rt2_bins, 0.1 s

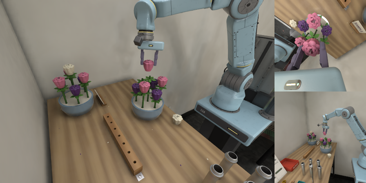R 553 -192 280, 12 15 -98, 79 -61 0, 44. Base. Camera 870 260 482, -45 -71 -54, -85 52 3

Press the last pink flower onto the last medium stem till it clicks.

0 125 115 120 128 128 128 119 128 128 128
